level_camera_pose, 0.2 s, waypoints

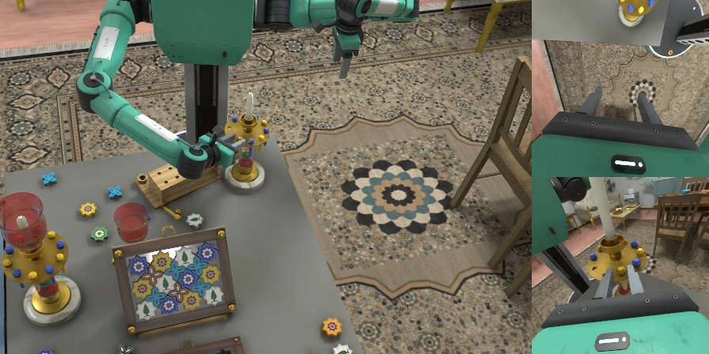R 3 1266 1253, 56 32 77, 81 0 -59, 26. L 281 1038 1339, 0 100 -1, -15 1 99, 65. Base. Camera 2298, 5 75 66, 100 -7 0
R501816563556532577581500441026 L570760585500600499485501599065 B500500500

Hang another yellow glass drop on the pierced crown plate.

R498815560556533576581500441026 L570759585
